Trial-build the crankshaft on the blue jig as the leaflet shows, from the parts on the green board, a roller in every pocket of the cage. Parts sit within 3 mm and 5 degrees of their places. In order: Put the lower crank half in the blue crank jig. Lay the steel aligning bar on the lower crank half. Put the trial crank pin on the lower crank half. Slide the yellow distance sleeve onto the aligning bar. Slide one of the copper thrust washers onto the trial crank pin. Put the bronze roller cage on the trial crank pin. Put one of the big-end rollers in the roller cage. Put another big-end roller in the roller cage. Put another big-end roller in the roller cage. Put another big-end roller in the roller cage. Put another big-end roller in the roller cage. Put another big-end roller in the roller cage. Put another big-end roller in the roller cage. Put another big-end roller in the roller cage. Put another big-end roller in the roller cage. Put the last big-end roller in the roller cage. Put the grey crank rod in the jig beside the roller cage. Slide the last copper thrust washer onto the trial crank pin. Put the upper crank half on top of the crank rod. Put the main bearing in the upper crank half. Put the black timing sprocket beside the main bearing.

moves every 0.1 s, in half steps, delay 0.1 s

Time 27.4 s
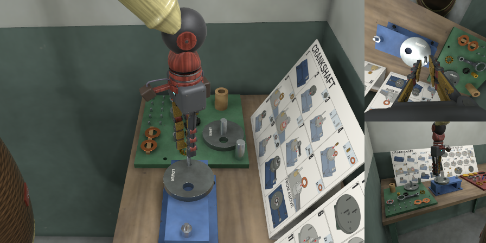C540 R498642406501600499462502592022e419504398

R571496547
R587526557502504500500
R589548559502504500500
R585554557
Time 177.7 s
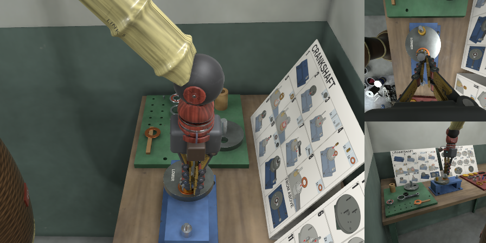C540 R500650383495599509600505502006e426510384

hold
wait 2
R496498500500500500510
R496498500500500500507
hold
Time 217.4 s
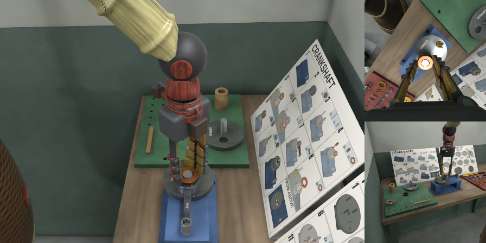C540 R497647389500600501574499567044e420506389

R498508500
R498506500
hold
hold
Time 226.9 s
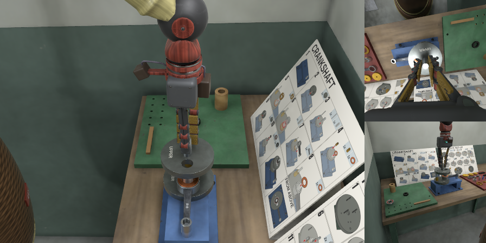C540 R497632395500600501515499599018e413500392

R496498500
R496500500
R498500500
R498500500
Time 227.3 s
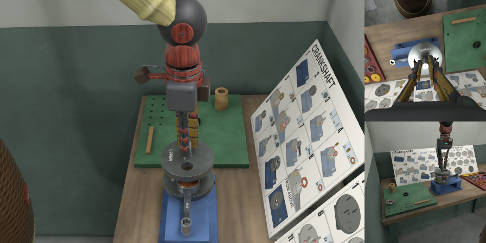C540 R497635395500600501515499599018e413501392

R498500500
R498498500
R498500500
R498500502
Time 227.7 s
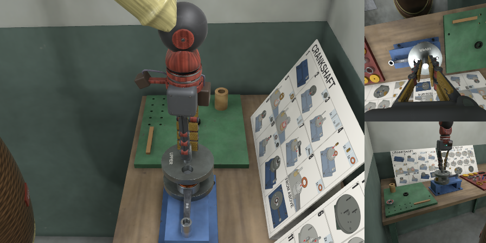C540 R497637395500600501515499599018e415502392

R496500502
R496500500
R496500500
R498500500
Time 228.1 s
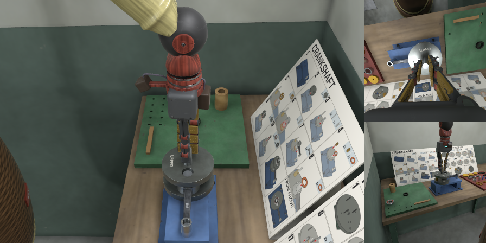C540 R497639395500600501515499599018e416503392

R498498500
R498496500
hold
hold
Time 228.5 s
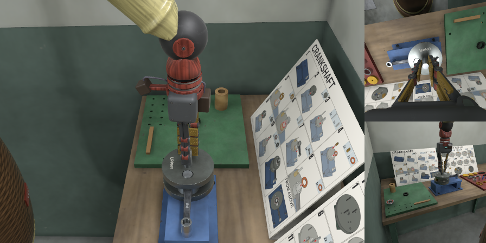C540 R497641395500600501515499599018e417503392

R498490500
hold
hold
hold
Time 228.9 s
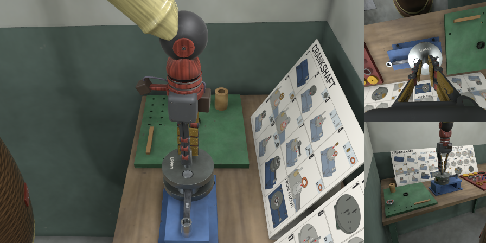C540 R497641395499600501515499599018e417503392

R496488500
hold
hold
hold
R498496500500500500516
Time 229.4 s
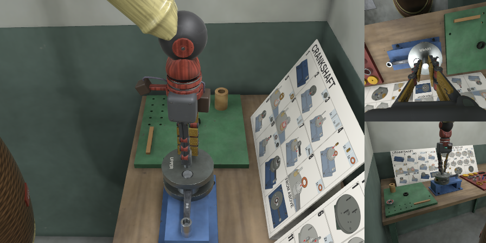C540 R497641395500600501515499599018e416503392

hold
hold
hold
hold
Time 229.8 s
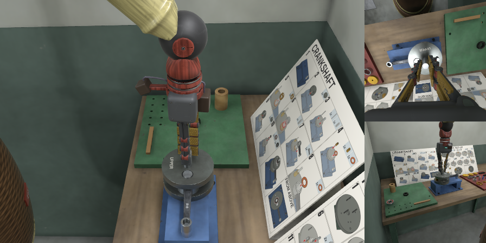C540 R497640395500600501515499599021e417503392

hold
hold
hold
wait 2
R496486500
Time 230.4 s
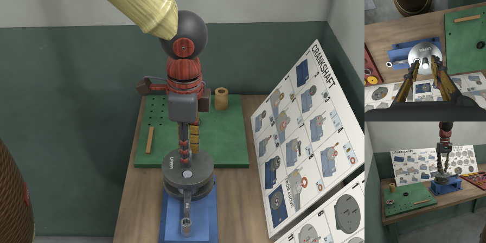C540 R497640395500600501515499599035e417503392

R498472500
R498458500
R496452504500498500500
R496456526500492500500
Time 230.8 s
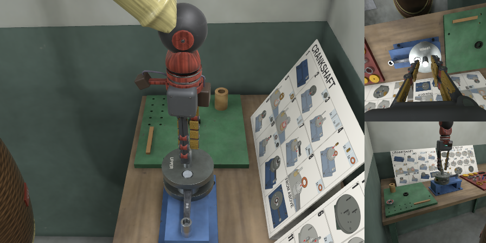C540 R497636395500600501515499599035e415501392

R493464552500484500524
R491482588500474500500
R486498614500464500500
R484522626500460500500
